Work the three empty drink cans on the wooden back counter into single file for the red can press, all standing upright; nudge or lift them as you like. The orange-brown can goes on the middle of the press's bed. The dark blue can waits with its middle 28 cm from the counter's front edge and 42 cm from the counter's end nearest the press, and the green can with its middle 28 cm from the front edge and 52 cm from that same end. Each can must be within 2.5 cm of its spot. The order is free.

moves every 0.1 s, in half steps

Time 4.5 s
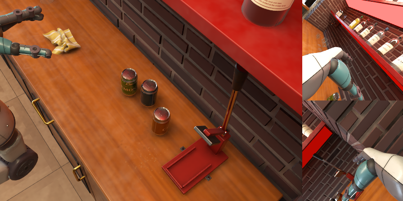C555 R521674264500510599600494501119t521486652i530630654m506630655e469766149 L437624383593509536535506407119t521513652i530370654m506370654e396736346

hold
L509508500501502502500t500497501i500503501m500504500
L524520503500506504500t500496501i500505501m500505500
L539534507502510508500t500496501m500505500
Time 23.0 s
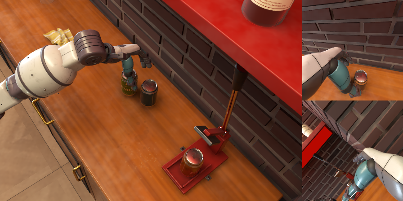C555 R521674264500510599600494500119t521486652i530630654m506630655e469766149 L502699415542589483463500407094t521499653i530386654m506384655e370707373

L525552492t500495500i500506500m500505500
L524552490t500495500i500506500m500505500
L521548489t500495500i500506500m500505500
L518540491t500495500i500506500m500505500
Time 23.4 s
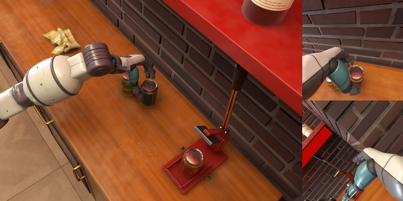C555 R521674264500510599600494501119t521486652i530630654m506630655e469766149 L507710413542589483463499407080t521493653i530394654m506390655e372712371

L515530494t500496500i500506500m500505500
L510524497t500496500i500505500m500505500
L505514497t500496500i500505500m500505500
Lt500496500i500505500m500505500
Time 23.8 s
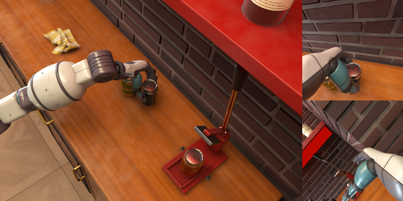C555 R521674264500510599600494500119t521486652i530630654m506630655e469766149 L509716412542589483463499407069t521488653i530401654m506397655e373714369

Lt500496500i500505500m500505500
Lt500496500i500505500m500505500
Lt500501500i500499500m500506500
Lt500501500m500506500
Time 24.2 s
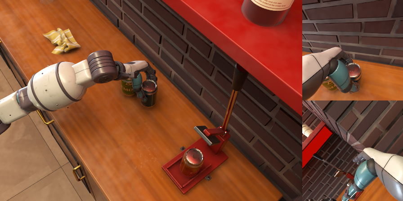C555 R521674264500510599600494500119t521486652i530630654m506630655e469766149 L510716412542589483463500407062t521486653i530404655m506403655e373714369

Lm500506500
Lt500498500i500501500m500501500
Lt500493500i500503500m500500499
Lt501489500i500506500m500501499
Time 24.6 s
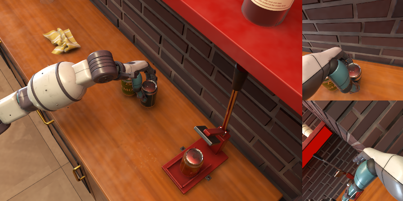C555 R521674264500510599600494500119t521486652i530630654m506630655e469766149 L510716412542589483463500407061t521486653i530403655m506405655e373714369

Lt500489500m500503499
Lt500491499i499506499m500504499
Lt500490499i499507499m500506499
hold
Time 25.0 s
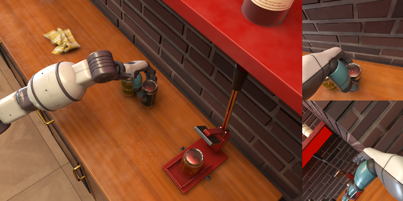C555 R521674264500510599600494501119t521486652i530630654m506630655e469766149 L510716412542589483463500407059t521484653i530404655m505406655e373714369

L500498500
L500484500e498486505
L502470495
L507468474
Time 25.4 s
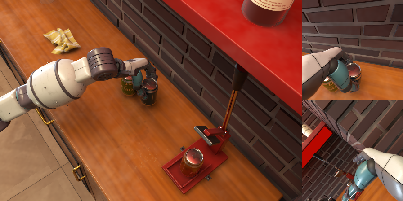C555 R521674264500510599600494500119t521486652i530630654m506630655e469766149 L510711411542589483463500407059t521484653i530405655m505406655e373712370

L514478448
L522486426500496500500
L525494413501494502500
L524500411501494502500
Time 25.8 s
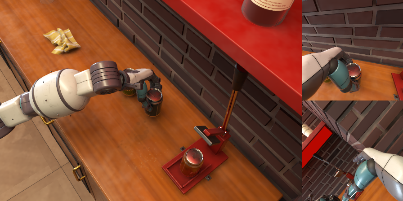C555 R521674264500510599600494501119t521486652i530630654m506630655e468766149 L514709395543589485467500406059t521484653i530405655m505406655e378714368

L522500417500494500500e527510486
L522502424500494500500e525506487
L519500432
L515500443498498501500
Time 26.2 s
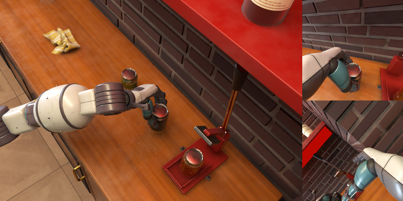C555 R521674264500510599600494500119t521486652i530630654m506630655e468766149 L519709379544589487470501405059t521484653i530405655m505406655e383716365

L512502453
L512500462500498500500
L508500471
L505500484
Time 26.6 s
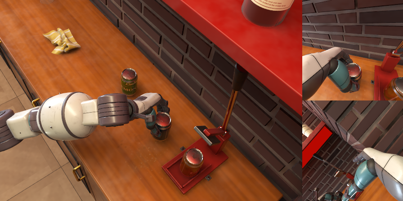C555 R521674264500510599600494500119t521486652i530630654m506630655e468766149 L521709371544589487471500404059t521484653i530405655m505406655e387717363

L502500495
hold
hold
L500510500
L500522500
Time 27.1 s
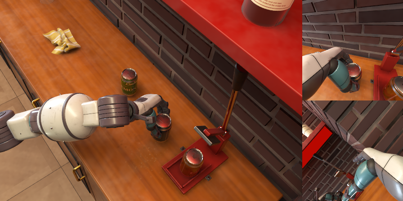C555 R521674264500510599600494501119t521486652i530630654m506630655e468766149 L521710371544589487471500404059t521484653i530405655m505406655e387718362

L500528500
L500524500
L500518500e495502503
L500514500
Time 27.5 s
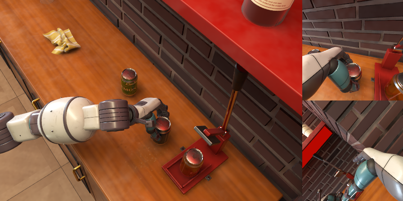C555 R521674264500510599600494501119t521486652i530630654m506630655e469766149 L521715371544589487471500404059t521484653i530405655m505406655e386720362

hold
Lt499490499i500506499m501504499
hold
hold
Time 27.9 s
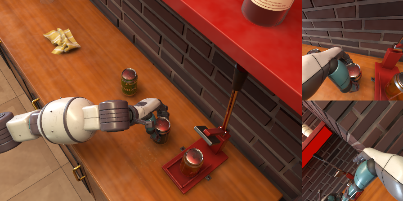C555 R521674264500510599600494501119t521486652i530630654m506630655e469766149 L521716371544589487471500404059t521485653i530405654m506406655e386720362

Lt500495500i500503500m500502500
L500498500t501500500i500499500m499500500
hold
Lt500501500i500499500m500499500
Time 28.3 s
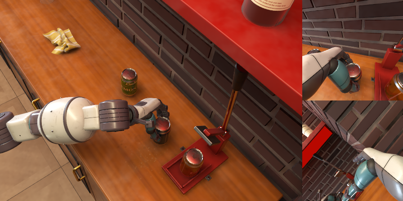C555 R521674264500510599600494501119t521486652i530630654m506630655e469766149 L521715371544589487471500404061t521486653i530403654m505405655e386720362

Li500499500m500499500
L498498501t500501500i500499500m500498500
L492486502t500504500i500495500m500495500
L487472505t500507500i500491500m500489500
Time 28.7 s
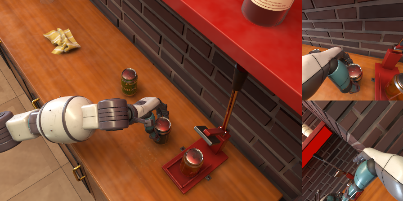C555 R521674264500510599600494501119t521486652i530630654m506630655e469766149 L520713371544589487471500404068t521489653i530400654m505401655e385720362

L479458506t500509500i500489500m501487500
L472446512t500510500i500489500m501487500
L463440528499498503500t500510500i500489500m500489500
L454442546499496503500i500492500m500492500e473466525
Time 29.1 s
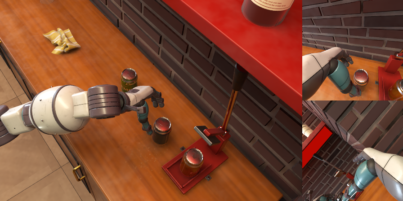C555 R521674264500510599600494501119t521486652i530630654m506630655e469766149 L513702376543589488472500404096t521502653i530385655m506385655e383715365

L448454565500494500500t501502500e460472527
L444464578500490500500e456480525
L445478585498486501500t500499500e459482521
L447480586500486500500e461482520
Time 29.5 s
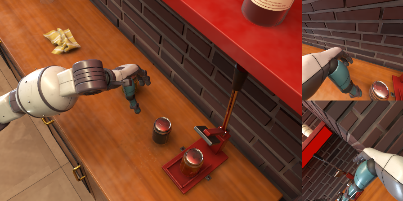C555 R521674264500510599600494501119t521486652i530630654m506630655e468766149 L501695393545589491480499402099t521502653i530383655m506382655e375710371

L448490583501486502500e459488517
L447498581501486502500e460490514
L452504577501486502500e461494511
L459512568500488500500e464498509
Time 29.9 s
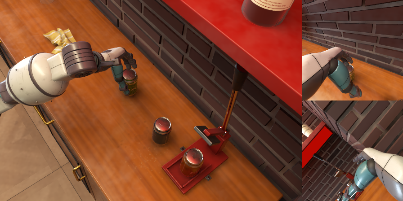C555 R521674264500510599600494501119t521486652i530630654m506630655e468766149 L490695410544590495490500400099t521502653i530383655m506382655e366708374

L463514559500490500500
L467510550503492501500
L471506544503494501500
L476506537500496500500
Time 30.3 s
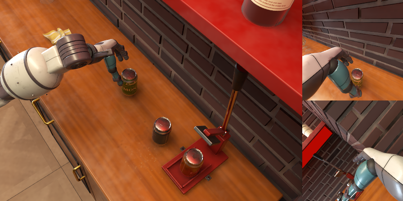C555 R521674264500510599600494501119t521486652i530630654m506630655e469766149 L483697421544590498495500400099t521502653i530383655m506382655e360708375

L482508530500496500500
L487506523
L493502513
hold
